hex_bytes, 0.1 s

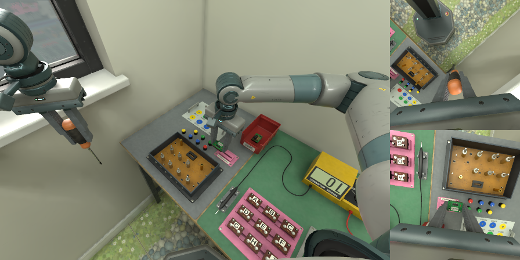R 94 543 397, 0 100 0, -73 0 69, 45. L -312 370 294, 0 100 0, -98 0 -21, 29. Base. Head -12 49. Camera 629, 0 75 66, 100 0 0

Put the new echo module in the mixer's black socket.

8BC8C37FB800800800BA6800800800800800800FFF800800800800800
